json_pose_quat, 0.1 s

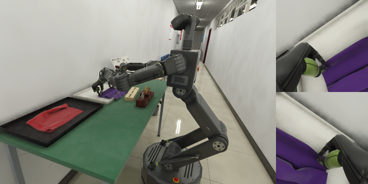R 642 3 809, -5 14 -99, 99 15 -2, 0, tips 16 40 123, 17 54 125, 7 45 63, -10 43 56, -22 42 51. L 624 193 808, -2 -15 -99, -100 -8 4, 0, tips 15 -40 124, 16 -55 125, 7 -45 63, -10 -43 56, -22 -42 51. Base. Camera -123 1083 1235, 39 -86 -33, -90 -43 6
{"right": {"position": [0.642, 0.003, 0.809], "rotation": [0.063, -0.649, -0.757, -0.038], "gripper": 0.000, "thumb": [0.016, 0.040, 0.123], "index": [0.017, 0.054, 0.125], "middle": [0.007, 0.045, 0.063], "ring": [-0.010, 0.043, 0.056], "little": [-0.022, 0.042, 0.051]}, "left": {"position": [0.624, 0.193, 0.808], "rotation": [0.062, 0.732, -0.677, 0.041], "gripper": 0.000, "thumb": [0.015, -0.040, 0.124], "index": [0.016, -0.055, 0.125], "middle": [0.007, -0.045, 0.063], "ring": [-0.010, -0.043, 0.056], "little": [-0.022, -0.042, 0.051]}, "base": [0.000, 0.000, 0.000]}

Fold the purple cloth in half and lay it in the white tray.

{"right": {"position": [0.642, 0.003, 0.820], "rotation": [0.064, -0.649, -0.757, -0.038], "thumb": [0.016, 0.048, 0.120], "index": [0.018, 0.044, 0.121], "middle": [0.006, 0.045, 0.063], "little": [-0.021, 0.041, 0.052]}, "left": {"position": [0.624, 0.193, 0.820], "thumb": [0.016, -0.049, 0.120], "index": [0.018, -0.044, 0.121], "middle": [0.007, -0.045, 0.064]}}
